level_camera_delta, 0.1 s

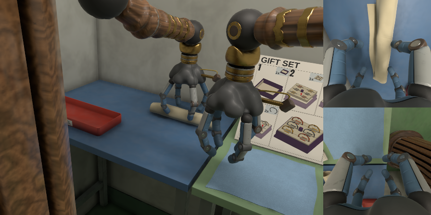R 178 357 563, 0 100 0, -96 0 -27, 50, tips 0 -35 179, 35 0 179, 0 35 179, -34 0 179. L 110 424 936, 0 100 0, 26 0 -96, 110, tips 0 65 179, 65 0 179, 0 -65 179, -65 0 179. Base. Camera 466, 2 41 91, 100 -6 0

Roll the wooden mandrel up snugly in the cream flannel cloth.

R500500500500500500501t500500500i501500500m500501500r500500500 L509491518500500500501t500499500i500500500m500500500r500500500 B500500500
